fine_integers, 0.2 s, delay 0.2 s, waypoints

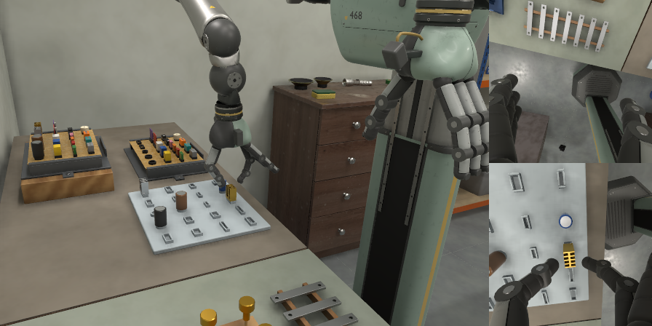R 410 -121 58, -6 0 -100, -99 15 6, 29, tips 0 -24 145, 23 101 131, 0 23 146, -23 103 129. L 399 313 273, 0 1 -100, 0 -100 -1, 126, tips 0 76 145, 23 -74 147, 0 -74 147, -23 -74 147. Base. Camera 860 598 433, -52 -77 -37, -84 55 3
40965,-12102,5836,20155,-23504,-649,2925,0,-2443,14497,2303,10107,13063,0,2252,14631,-2303,10280,12905,39906,31290,27259,-31342,3,46,12610,0,7574,14486,2303,-7409,14653,0,-7408,14653,-2303,-7408,14653,0,0,0

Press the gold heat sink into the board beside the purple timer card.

41133,-12211,4236,20156,-23505,-646,1883,0,-1802,14495,2303,10271,12933,0,1852,14631,-2303,10274,12917,39942,31268,27186,-31405,-9,11,12610,0,7576,14485,2303,-7409,14653,0,-7409,14653,-2303,-7409,14653,23,-19,6
